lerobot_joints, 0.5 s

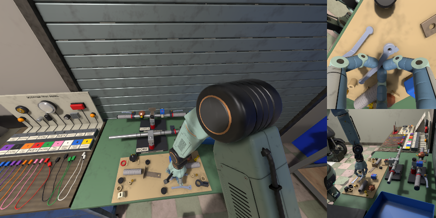R joints -21 28 134 -12 13 16, 297 126 28, -2 -1 -100, 96 27 -2, 9, tips 0 -15 133, 8 7 132, -10 7 131. Torso joints 279. Base. Camera 57 207 740, 77 -2 -64, -3 -100 0
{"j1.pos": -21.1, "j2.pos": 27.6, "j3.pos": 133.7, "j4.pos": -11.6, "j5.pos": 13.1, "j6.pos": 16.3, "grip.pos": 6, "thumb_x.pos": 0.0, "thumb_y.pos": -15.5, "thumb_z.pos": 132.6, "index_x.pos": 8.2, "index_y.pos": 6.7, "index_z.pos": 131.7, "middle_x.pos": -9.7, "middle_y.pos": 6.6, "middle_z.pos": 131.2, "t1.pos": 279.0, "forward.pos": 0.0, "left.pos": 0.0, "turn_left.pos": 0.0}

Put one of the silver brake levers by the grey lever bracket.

{"j1.pos": -24.3, "j2.pos": 25.9, "j3.pos": 131.8, "j4.pos": -11.6, "j5.pos": 17.2, "j6.pos": 19.0, "grip.pos": 0, "thumb_x.pos": 0.0, "thumb_y.pos": -12.5, "thumb_z.pos": 131.0, "index_x.pos": 7.1, "index_y.pos": 4.4, "index_z.pos": 130.7, "middle_x.pos": -8.6, "middle_y.pos": 5.0, "middle_z.pos": 130.3, "t1.pos": 279.0, "forward.pos": 0.0, "left.pos": 0.0, "turn_left.pos": 0.0}
